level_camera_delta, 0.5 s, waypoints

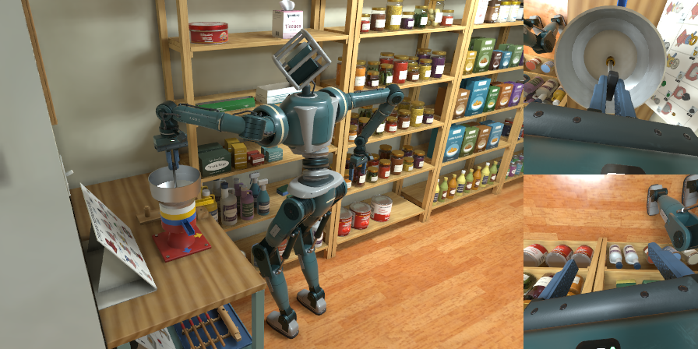R 542 995 1993, 0 100 -1, -72 0 -69, 110. L -322 622 1316, 1 100 -1, -88 1 -48, 13. Base. Camera 1751, 0 45 89, 100 0 0

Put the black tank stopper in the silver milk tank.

R500500500 L500508500500500500487
